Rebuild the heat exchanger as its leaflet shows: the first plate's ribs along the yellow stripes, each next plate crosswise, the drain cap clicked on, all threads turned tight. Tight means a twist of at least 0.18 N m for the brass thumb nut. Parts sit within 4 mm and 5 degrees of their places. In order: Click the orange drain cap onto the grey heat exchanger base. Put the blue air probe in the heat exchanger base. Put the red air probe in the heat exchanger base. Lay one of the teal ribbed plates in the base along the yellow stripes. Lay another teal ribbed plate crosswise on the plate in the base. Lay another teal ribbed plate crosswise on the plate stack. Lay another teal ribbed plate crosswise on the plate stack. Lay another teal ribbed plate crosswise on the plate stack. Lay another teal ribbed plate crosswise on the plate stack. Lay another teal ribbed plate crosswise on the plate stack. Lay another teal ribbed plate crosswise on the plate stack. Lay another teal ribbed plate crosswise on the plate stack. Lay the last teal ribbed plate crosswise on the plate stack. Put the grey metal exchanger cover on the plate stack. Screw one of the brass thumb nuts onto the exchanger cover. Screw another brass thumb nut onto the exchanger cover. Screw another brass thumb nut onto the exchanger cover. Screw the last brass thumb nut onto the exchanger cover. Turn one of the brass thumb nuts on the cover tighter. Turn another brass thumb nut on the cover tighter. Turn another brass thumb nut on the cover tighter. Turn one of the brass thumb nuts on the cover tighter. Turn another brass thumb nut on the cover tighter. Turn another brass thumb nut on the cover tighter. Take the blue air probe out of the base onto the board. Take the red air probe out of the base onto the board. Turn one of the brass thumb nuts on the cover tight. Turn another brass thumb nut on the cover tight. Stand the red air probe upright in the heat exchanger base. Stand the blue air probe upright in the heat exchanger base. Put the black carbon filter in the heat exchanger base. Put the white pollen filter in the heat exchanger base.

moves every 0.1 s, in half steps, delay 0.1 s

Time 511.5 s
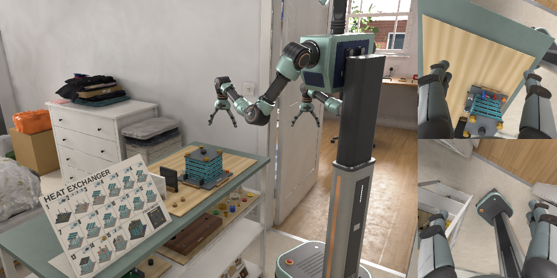C520 R646659748500600500599500487126t500420643i512578644m488579644e685619682 L514638699498600507595504468126t500575645i512426647m488426646e555608632

hold
hold
hold
L500506471500526502500
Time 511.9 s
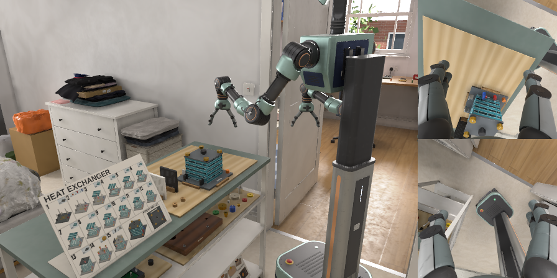C520 R646659749500600499599500487126t500420643i512578644m488579644e685619682 L515638700498600507595504468126t500575645i512426647m488426646e555608633

L498518446500552502500
L496526434500570502500
L496530434500578502500
L498532436500582502500
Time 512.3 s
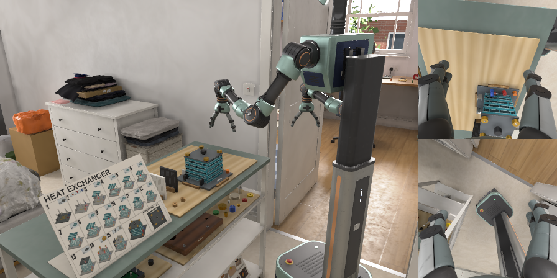C520 R646659749500600499599500487126t500420643i512578644m488579644e685619682 L514642691499600506579505439126t500575645i512426647m488426646e552607621

L497532440499580504500
L498532442497582503500
L498534444497582503500
L498540446497582503500
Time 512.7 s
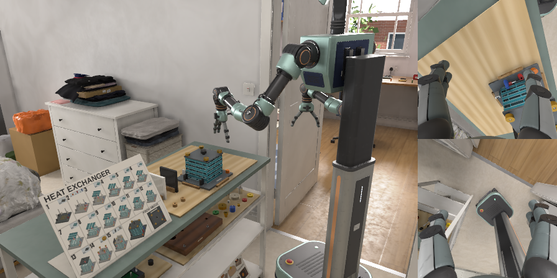C520 R646659748500600499599500487126t500420643i512578644m488579644e685619682 L513649678501600505530505405126t500575645i512426647m488426646e549603605

L499544451497580503500
L500554453495582503500
L500560461495578503500
L502558474495556503500
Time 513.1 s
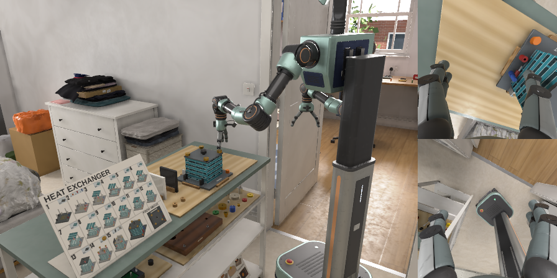C520 R646659748500600499599500487126t500420643i512578644m488579644e685619682 L512660667501600502469502405126t500575645i512426647m488426646e550601596

L503554484498536502500
L502532492500518502500
L502508498
hold
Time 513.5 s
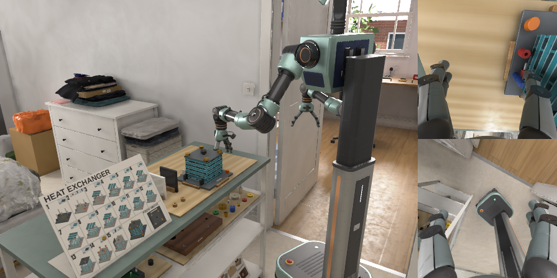C520 R646659748500600499599500487126t500420643i512578644m488579644e685619682 L512671663500600500442500418126t500575645i512426647m488426646e554603596

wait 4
L502496500
hold
hold
hold
L493508496
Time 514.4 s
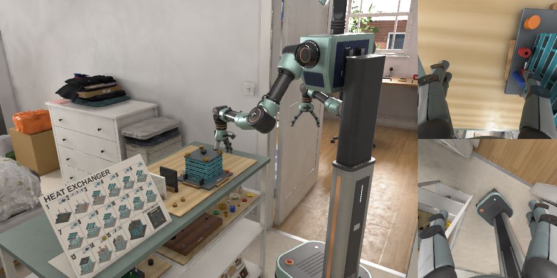C520 R646659748500600499599500487126t500420643i512578644m488579644e685619682 L512671663500600500442500419126t500575645i512426647m488426646e554604596

L480518496
L480522496
L484522499
L494514499
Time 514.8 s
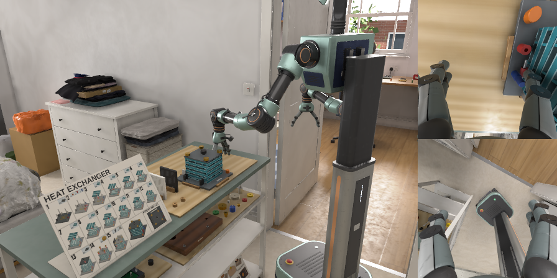C520 R646659748500600499599500487126t500420643i512578644m488579644e685619682 L508674662500600500442500419126t500575645i512426647m488426646e554604598

hold
hold
L502496498
hold
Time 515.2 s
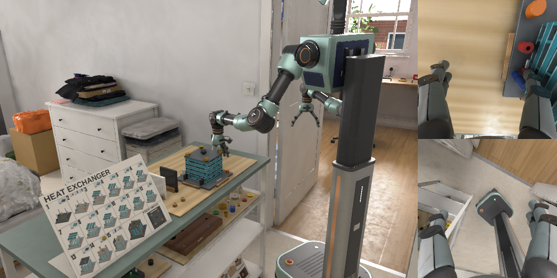C520 R646659748500600499599500487126t500420643i512578644m488579644e685619682 L507676662500600500442500419126t500575645i512426647m488426646e554605599

L500500500
L500502500
L502502500
L502502498
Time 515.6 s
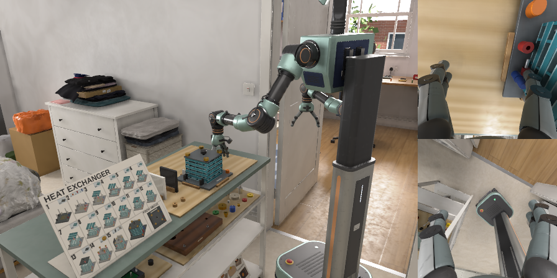C520 R646659748500600499599500487126t500420643i512578644m488579644e685619682 L507677662500600500442500419126t500575646i512426647m488426646e554605599

hold
L502500498
hold
hold
hold
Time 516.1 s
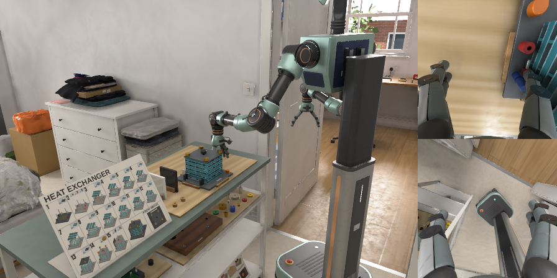C520 R646659748500600499599500487126t500420643i512578644m488579644e685619682 L507677662500600500442500419126t500575646i512426647m488426646e554605599

hold
L502500500
L504500499
L507500497
L507498495500498498500t500499500
L507498495
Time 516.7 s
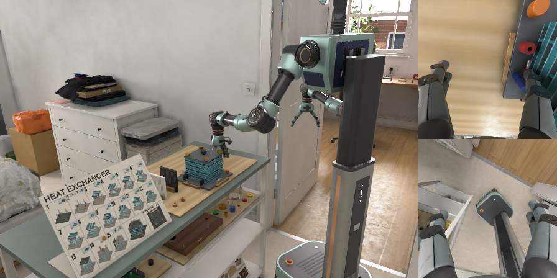C520 R646659748500600499599500487126t500420643i512578644m488579644e685619682 L507678662499600500442500419126t500576645i512426647m488426646e555605599

L507498495500500500500
L507500495
L507500497
hold
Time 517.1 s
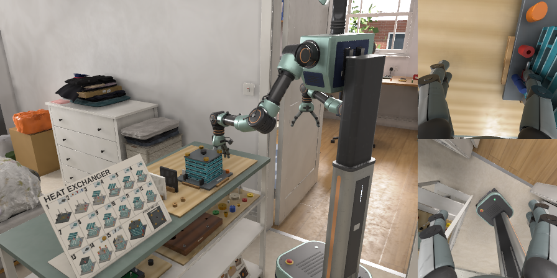C520 R646659748500600499599500487126t500420643i512578644m488579644e685619682 L508678661500600500442500418126t500575645i512426647m488426646e555605598

L502498498
hold
hold
hold
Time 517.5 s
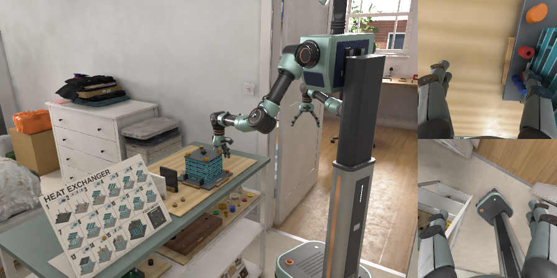C520 R646659748500600499599500487126t500420643i512578644m488579644e685619682 L509678661500600500442500418126t500575645i512426647m488426646e555605598

L502496498
L500494500
L495494503
L493496505
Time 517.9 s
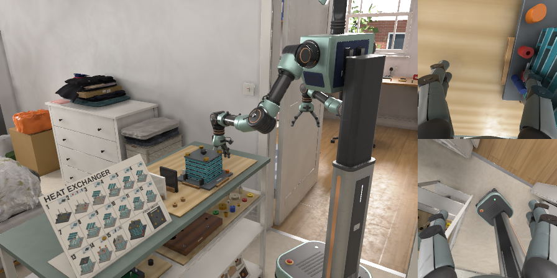C520 R646659748500600499599500487126t500420643i512578644m488579644e685619682 L508677661500600500442500418126t500575645i512426647m488426646e555605598

L495498503
L500500502
L502502502
L502502500
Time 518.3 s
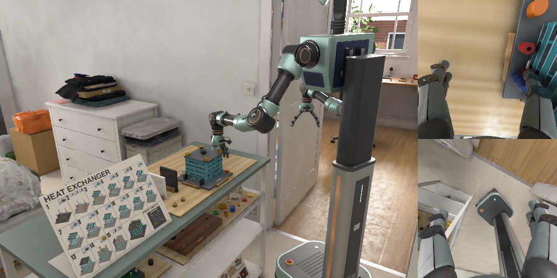C520 R646659748500600499599500487126t500420643i512578644m488579644e685619682 L507678662500600500442500418126t500575645i512426647m488426646e554605599

hold
hold
L504500499
L507500497
L509500498
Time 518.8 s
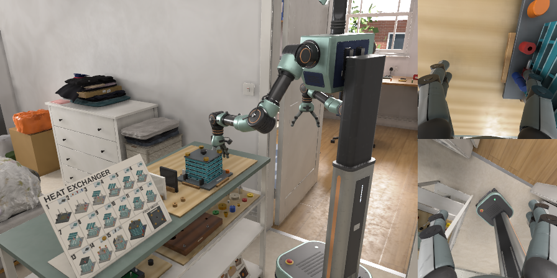C520 R646659748500600499599500487126t500420643i512578644m488579644e685619682 L507678662500600500442500418126t500575645i512426647m488426646e555605600

L509500498t500500501
L509500496
hold
L505500497
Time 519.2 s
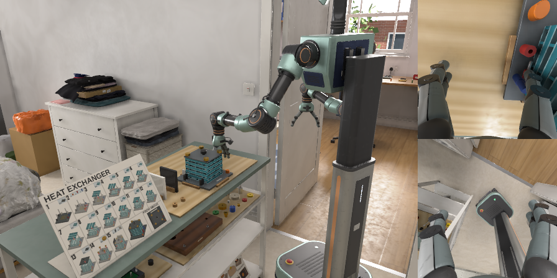C520 R646659748500600499599500487126t500420643i512578644m488579644e685619682 L508678662500600500442500418126t500576645i512426647m488426646e555605599

Lt500499500
hold
Lt500498500
hold
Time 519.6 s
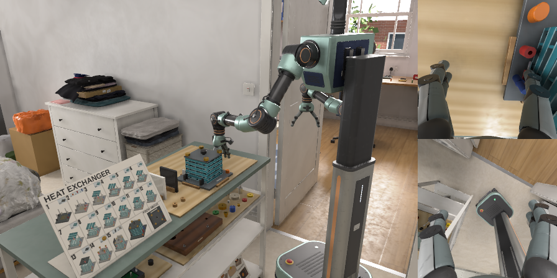C520 R646659748500600499599500487126t500420643i512578644m488579644e685619682 L509678662500600500442499418126t500576645i512426647m488426646e555605599

L502496498
L500492498
L496492499
L493496503
L493498503t500501500
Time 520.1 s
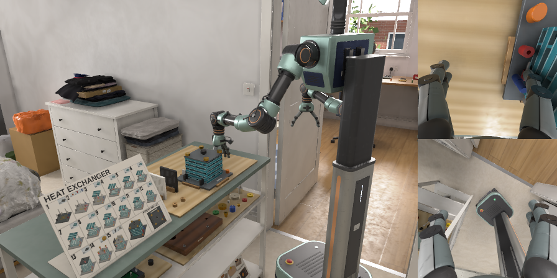C520 R646659748500600499599500487126t500420643i512578644m488579644e685619682 L508677662500600500442500418126t500574645i512426647m488426646e555605598

L497500503
L502500502
L504502501
hold
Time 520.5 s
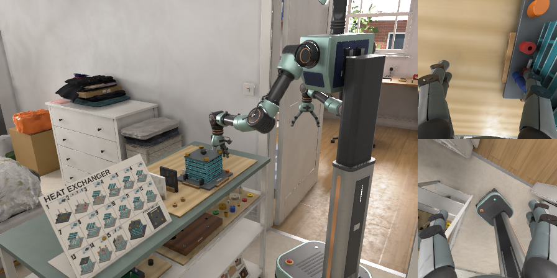C520 R646659748500600499599500487126t500420643i512578644m488579644e685619682 L507678662500600500442500418126t500576645i512426647m488426646e554605600

L504500501t500499500
L506500501
L506500499
L509500498
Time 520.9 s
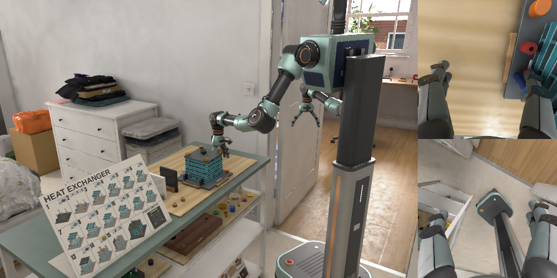C520 R646659748500600499599500487126t500420643i512578644m488579644e685619682 L507678663500600500442500418126t500576645i512426647m488426646e555606600

L509500498t500499501
L509500498
L509500498t500498501
hold
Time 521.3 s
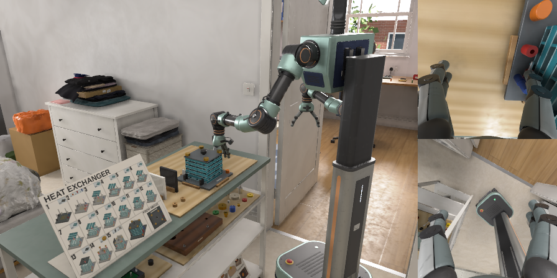C520 R646659748500600499599500487126t500420643i512578644m488579644e685619682 L509678662500600500442500418126t500576645i512426647m488426646e556606600

L503500497
Lt500497501
hold
hold
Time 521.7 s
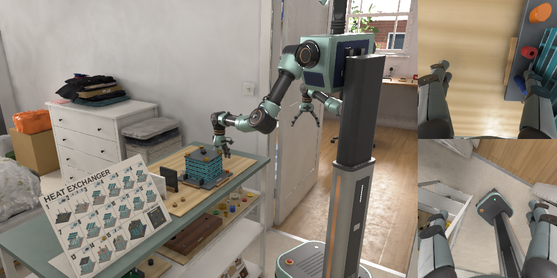C520 R646659748500600499599500487126t500420643i512578644m488579644e685619682 L509678662500600500442499418126t500576645i512426647m488426646e556606599

hold
hold
L503496497503500503500
L503492495508500510500
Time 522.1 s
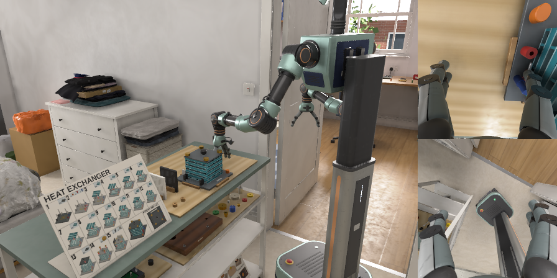C520 R646659748500600499599500487126t500420643i512578644m488579644e685619682 L509678662500600499442499418126t500575645i512426647m488426646e556606599

L506492489513500515500
L511494486516500520500t500501500
L513498487516500522500
L512502490514500520500
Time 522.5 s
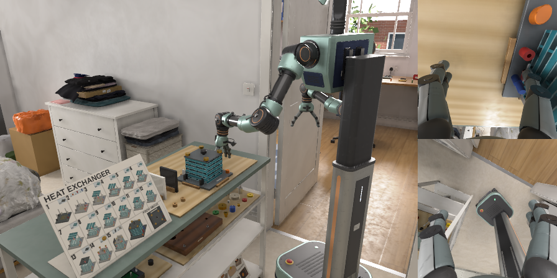C520 R646659748500600499599500487126t500420643i512578644m488579644e685619682 L510677660489599507442500418126t500574646i512426647m488426646e558603590

L507504495
hold
L502500502
L502500500
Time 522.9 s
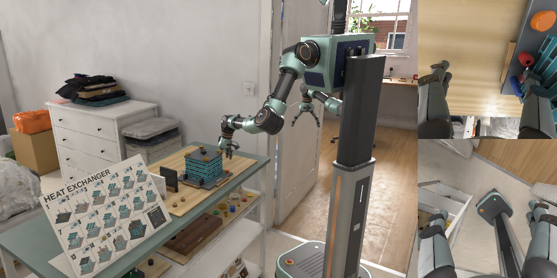C520 R646659748500600499599500487126t500420643i512578644m488579644e685619682 L511678659481597514442500418126t500575646i512426647m488426646e560601584

hold
hold
hold
hold
